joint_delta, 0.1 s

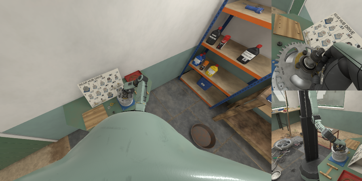R joints 10 21 72 42 -92 -87, 607 49 140, 2 8 -100, 19 98 8, 4, tips 22 39 129, 24 73 131, 8 52 89, -13 48 80. Torso joints 827. Base. Head -3 58. Camera 99 -4 992, 53 -3 -85, -5 -100 0

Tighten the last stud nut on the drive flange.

R500499502500500501496t500505500i500495500m500500500r500500500 B500500500
